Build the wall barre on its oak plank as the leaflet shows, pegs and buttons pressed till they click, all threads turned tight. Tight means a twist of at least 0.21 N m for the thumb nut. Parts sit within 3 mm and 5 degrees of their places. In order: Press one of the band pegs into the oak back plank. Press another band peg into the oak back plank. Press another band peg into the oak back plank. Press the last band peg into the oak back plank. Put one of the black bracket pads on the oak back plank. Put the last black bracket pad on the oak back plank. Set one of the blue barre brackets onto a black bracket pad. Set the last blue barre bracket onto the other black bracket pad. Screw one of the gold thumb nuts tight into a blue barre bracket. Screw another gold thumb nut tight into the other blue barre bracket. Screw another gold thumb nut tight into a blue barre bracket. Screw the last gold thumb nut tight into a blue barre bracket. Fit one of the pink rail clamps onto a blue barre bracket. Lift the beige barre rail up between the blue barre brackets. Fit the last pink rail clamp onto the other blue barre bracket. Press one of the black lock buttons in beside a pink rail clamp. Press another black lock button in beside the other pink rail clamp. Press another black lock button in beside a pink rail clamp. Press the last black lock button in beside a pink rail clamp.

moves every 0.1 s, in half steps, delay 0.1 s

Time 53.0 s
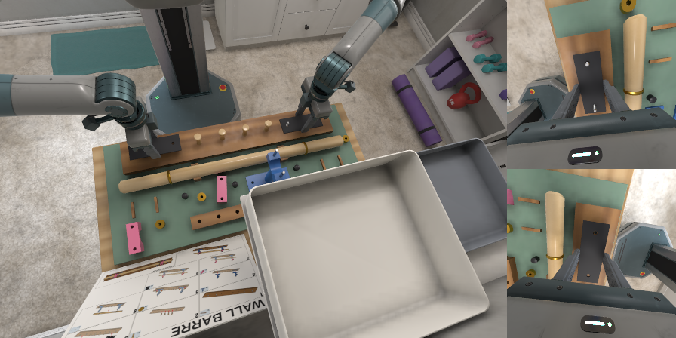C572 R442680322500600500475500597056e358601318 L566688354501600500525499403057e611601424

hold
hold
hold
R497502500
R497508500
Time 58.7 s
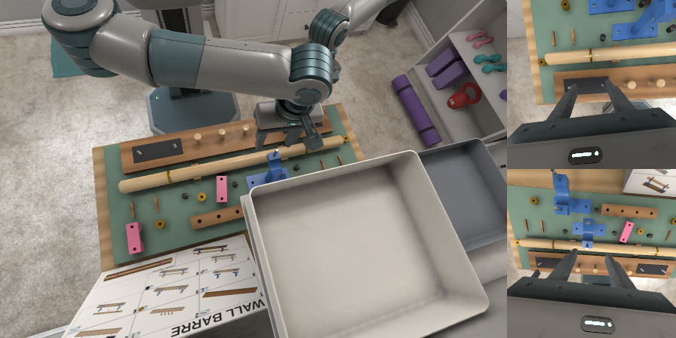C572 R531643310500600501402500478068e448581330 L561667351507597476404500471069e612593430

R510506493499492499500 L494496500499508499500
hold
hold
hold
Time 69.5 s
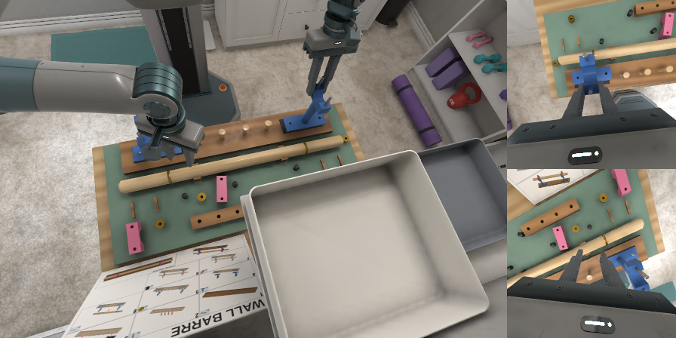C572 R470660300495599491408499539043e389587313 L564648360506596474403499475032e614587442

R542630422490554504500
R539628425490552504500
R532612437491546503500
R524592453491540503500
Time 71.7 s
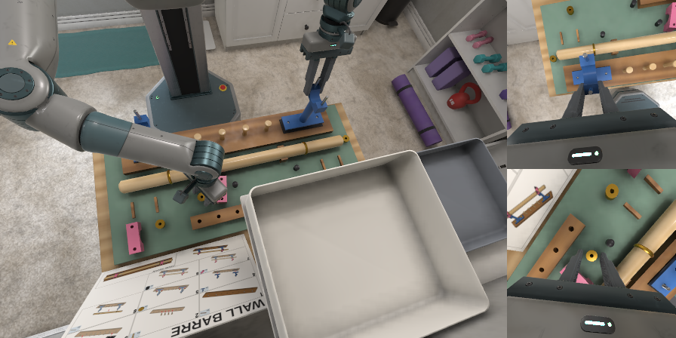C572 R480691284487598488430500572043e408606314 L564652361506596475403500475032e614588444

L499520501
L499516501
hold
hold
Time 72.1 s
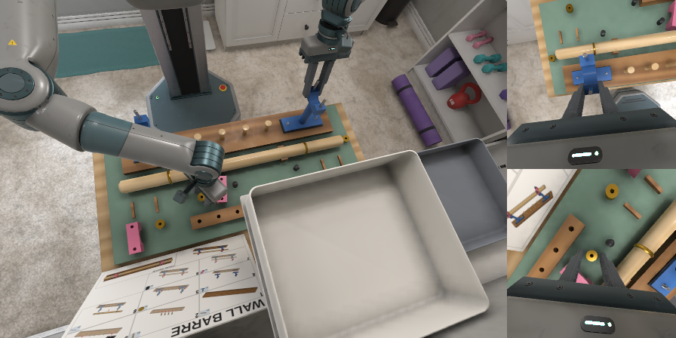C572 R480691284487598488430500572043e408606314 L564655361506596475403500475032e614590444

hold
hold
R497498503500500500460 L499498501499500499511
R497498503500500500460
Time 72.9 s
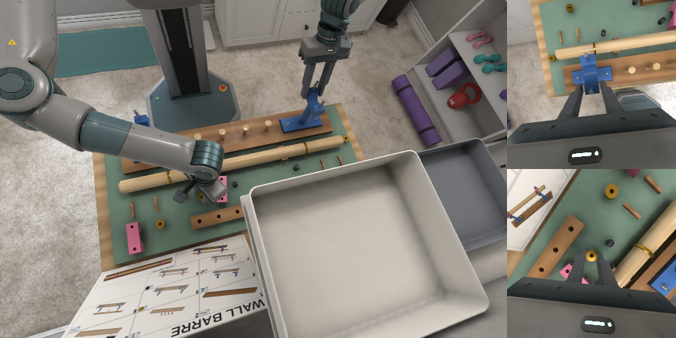C572 R480691284487598488430500572026e408605314 L564655361507596474403500475043e614590444

R490436512500504500500 L497438503
R475418537500514500500 L497418503
R455416569500524500500 L496408501
R442422596500534500500 L496406501
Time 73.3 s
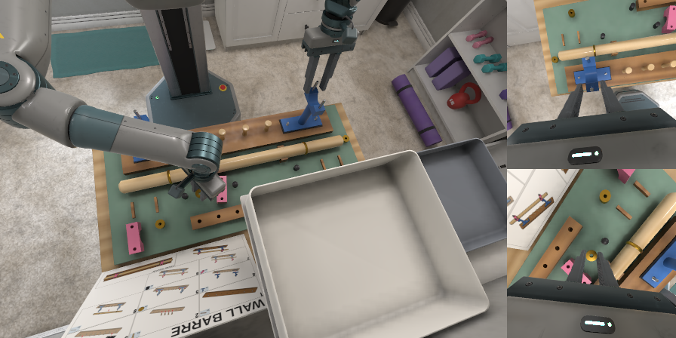C572 R477681288487598488434500575026e403599313 L564645361507596474403500475043e614587444

R431438617500540500500 L504416499503496500500
R425460631501546501500 L519432494506488500500
R422486636501548501500 L534454487508478503500e496476481
R423508638503548500500 L550476483510468505500e496488481
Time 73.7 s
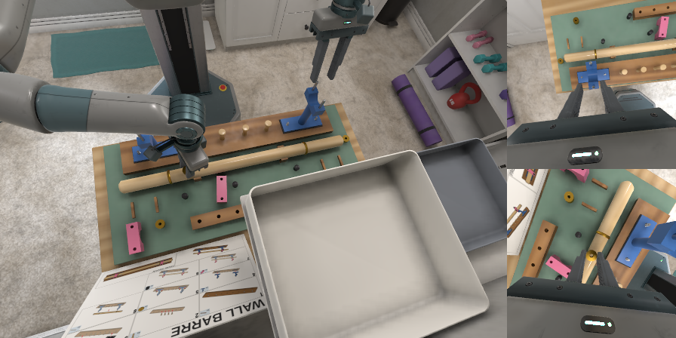C572 R467673306485598490452501588026e392596312 L566634361507597476405500470043e613583442

R430522624503544500500 L561498481513460505500e499494484
R440530606503538500500 L568518482513456505500e498502483
R457526576501528501500 L573534481514452506500
R473518547 L573548481512450507500
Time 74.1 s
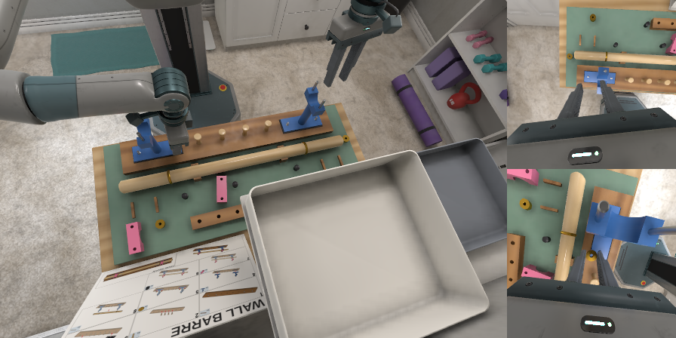C572 R457677323484598494471501596026e385599313 L576635357508598485413500450043e613583440

R487508524501508501500 L571560480512450507500
L571566477511450509500
L570572475512450510500
L567576475511448512500
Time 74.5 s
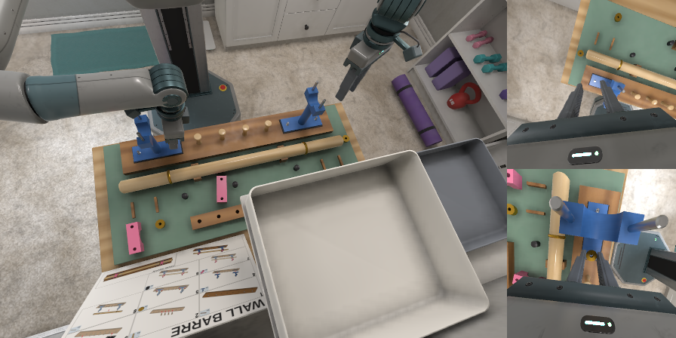C572 R456678326483598495475500597026e384600313 L588645354506600494430499429043e613586438

L564578475511448512500
L563582474508448512500
L560582474508448512500
L558584471507450513500
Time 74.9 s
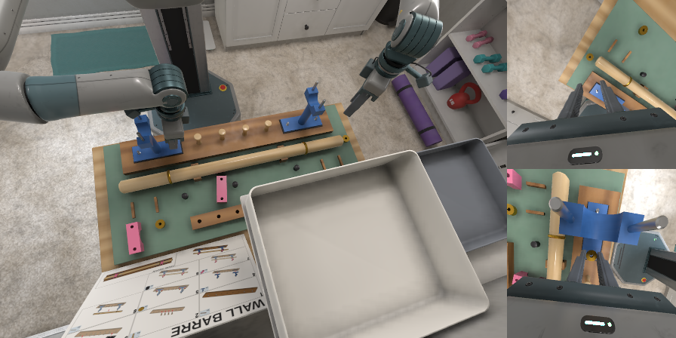C572 R456678326483598495475500597026e384600313 L598658350499600500452500412043e613589434

L553584472505450514500
L548584472505452514500e493524460
L540584473502452514500
L532584476502454514500
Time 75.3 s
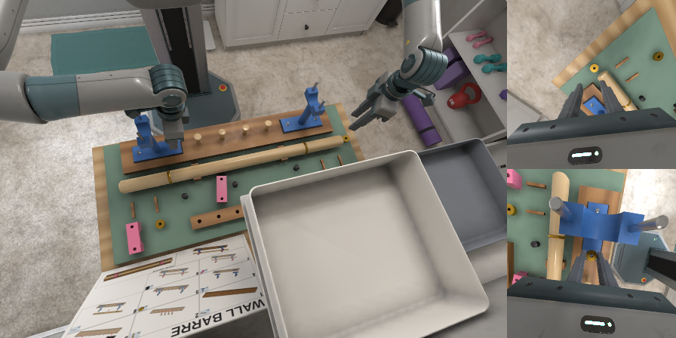C572 R456678326483598495475500597026e384600313 L606671345490600503476500403043e612593428

L522582477501460513500
L509580480501466510500
L500564486500474508500
L497540491
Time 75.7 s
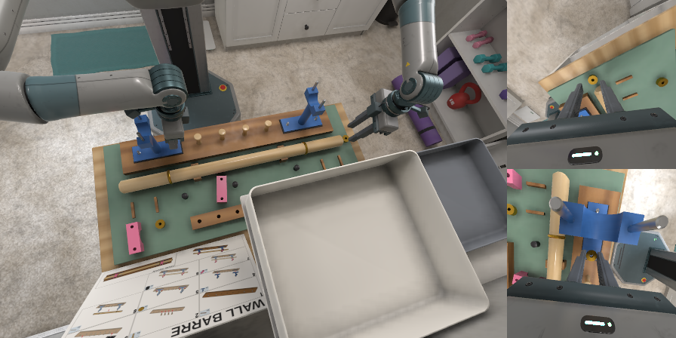C572 R456678326483598495475500597026e384600313 L609684342483599501496501400043e611598424

L497518497499492501500
hold
hold
hold
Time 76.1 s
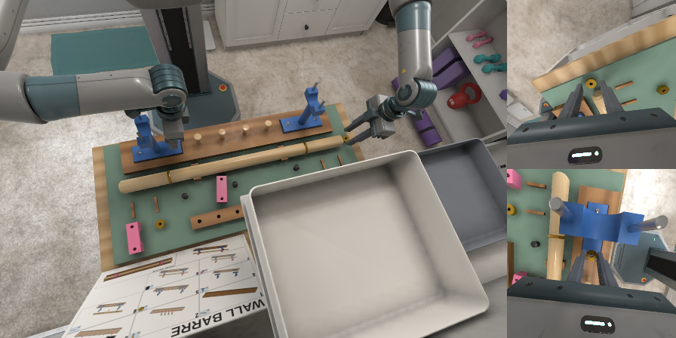C572 R456678326483598495475500597026e384600313 L609687341483598500499500400043e611599424

R499504501 L499506501
R499508501 L499516501
R497512503 L499522501
R497512503 L499520501
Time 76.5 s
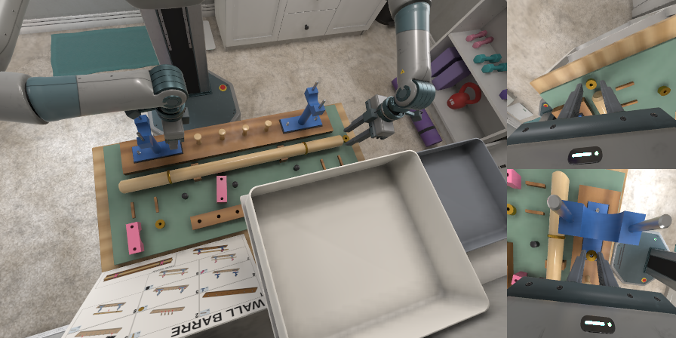C572 R456679326483598495475500597026e384601313 L609689341483598500499500400043e611600423

R497514503 L499514501
R499514501
R499510501
hold
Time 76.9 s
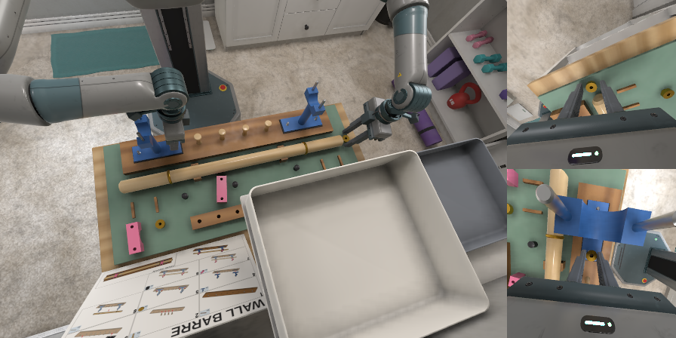C572 R456681326483598495475500597026e384602313 L609691341483598500499500400043e610601423

hold
hold
R499500501507458502508 L499496501500500500460
R499502501514424503500e504490499 L499496501500500500460
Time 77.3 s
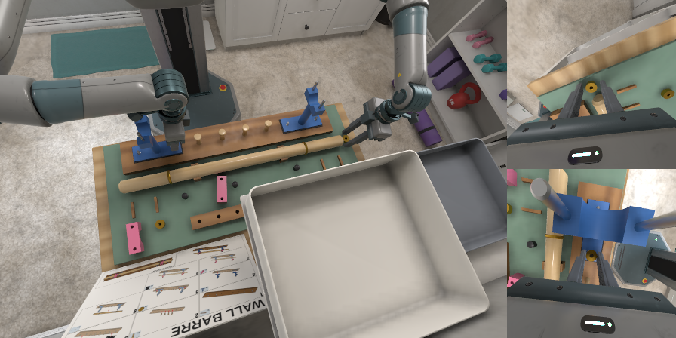C572 R456682326483598495472500596027e385602313 L609691341483598500499500400032e610601423

R499504501514422503500 L499496501500500500468
R499504501507456502500 L497492503
R497502503496520498500 L497466503
R496502501486580497500 L494436505
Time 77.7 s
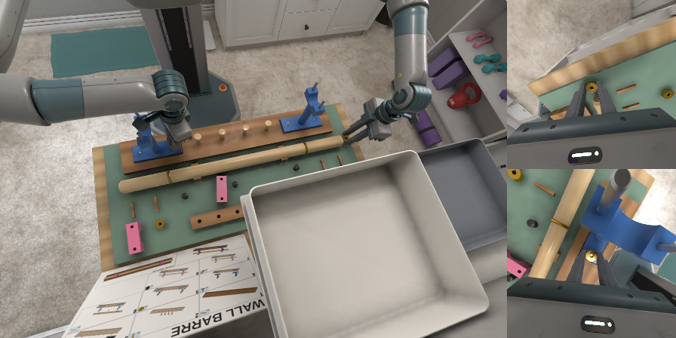C572 R456682326483598495446495584027e385601313 L609690342482598500499500400027e610601423

R496502501480622494500 L487414524499494499500
R496502501476642492500 L472410546500488500500
R497500503473650492500e500522503 L441426566500480500500
R499500501472652493500 L411448572501476501500
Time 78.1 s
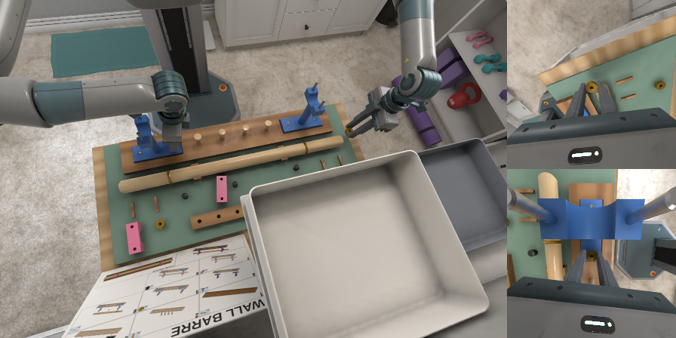C572 R456683326483598496509506599027e384604313 L605678346483599499504499400027e612596431

R499498501472652493500 L383476568501474501500e511484561
R497498503473652495500 L371496561501472501500
R497498503473652492500 L378510549501474501500
R497500503473652492500e498524504 L397518536501478501500
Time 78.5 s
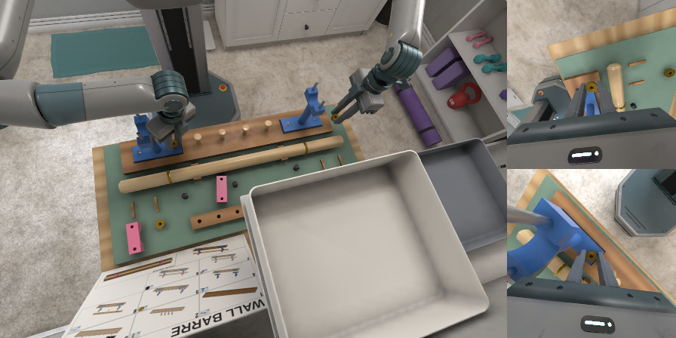C572 R456682326483598496577516561028e384608314 L588676356484599497518500402027e614594441

R497500500472652493500 L431514523500484503500
R497500500473652495500
R497500500475652494500 L483502505
R497500500475652494500e503528506
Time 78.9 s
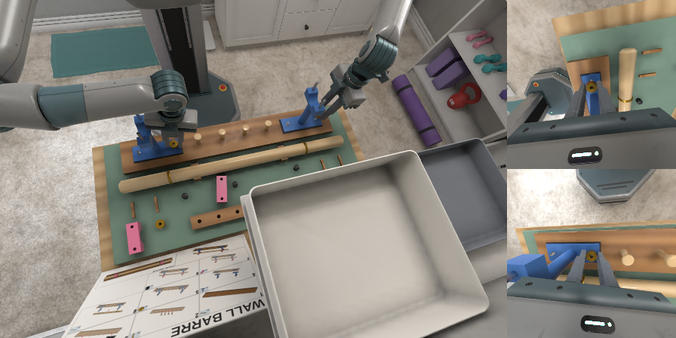C572 R456682326483598495598516485027e383611314 L580678358483598495525500403027e614595442

R497500500473652492500
R497500500475644494500
R496500501482608495500
hold
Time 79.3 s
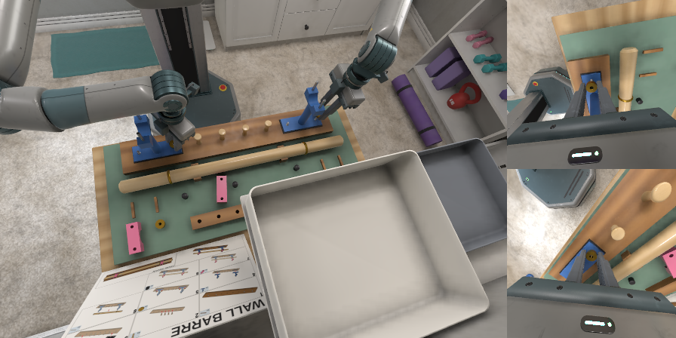C572 R456683326483598495561507421027e383616315 L580678358483598495525500403027e614595442

R497498503494528500500
hold
hold
hold
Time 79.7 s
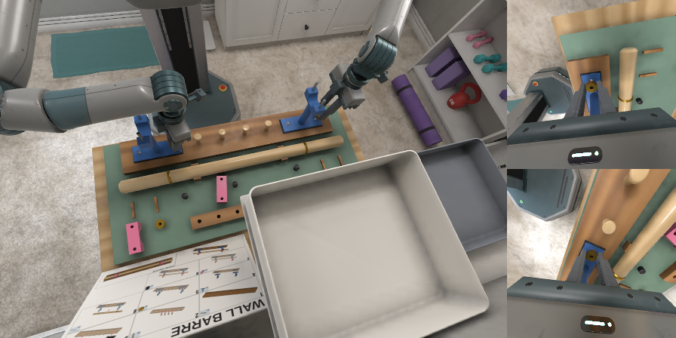C572 R456683326483598495550504414027e383616315 L580678358483598496525500403027e614595442

hold
R499498501507454502510 L496502501
R499498501517410503509e500476494 L496508501
R497496500524370505500 L496512501
R497498500525354506500 L499512501
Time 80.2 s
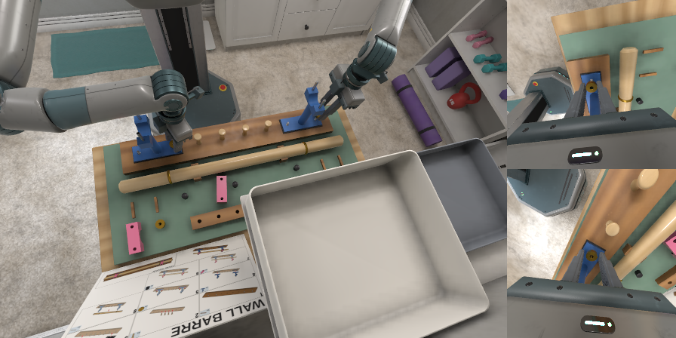C572 R456683326483598495570509429036e383614315 L579679358483598496525500403027e614595441

R499498501525348506500 L499512501
R499498501525346506500 L499512501
R499498501525346506500
R499498501527346505500 L499504501
